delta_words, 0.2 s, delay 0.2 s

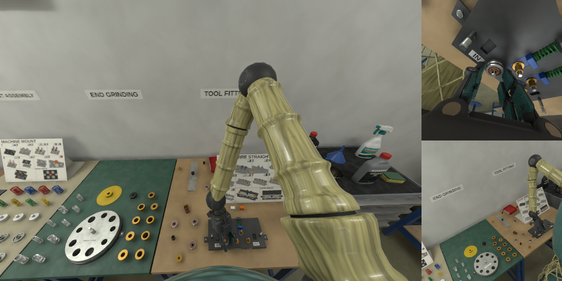R 76 766 260, 23 90 -36, 84 0 53, 38. Base. Head -17 36. Camera 1698, 0 58 81, 100 0 0

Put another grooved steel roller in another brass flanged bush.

R left 4 up 28 B500500500 E501500
